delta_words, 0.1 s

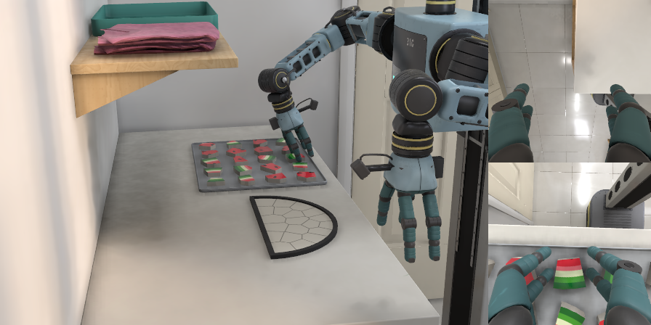R 150 572 1796, 35 94 5, 16 0 -99, 51, tips 19 -34 131, 19 33 131, -19 33 131, -19 -33 131. L 243 440 945, 0 100 0, -12 0 99, 112, tips 19 66 131, 19 -66 131, -19 -66 131, -19 66 131. Base. Camera 602, -1 32 95, 100 2 0

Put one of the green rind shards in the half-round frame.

R down 3 tipaway 0 open 1t500500501i500501500m500501500r500499500 L right 0 B500500500
